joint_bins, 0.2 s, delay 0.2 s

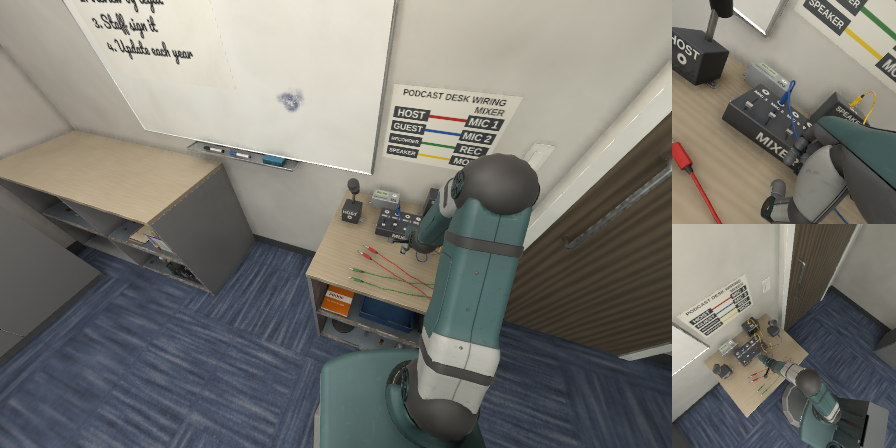R joints 15 32 127 -20 10, 552 -108 74, 10 8 -99, 92 -39 6, 13, tips 18 27 106, 17 67 108, 6 43 74. Torso joints 659. Base. Camera 19 171 790, 67 -1 -74, -2 -100 0

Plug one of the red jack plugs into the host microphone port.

123 130 136 111 160 34 128 128 128 128 128 128 128 128 128 128 128 128 128
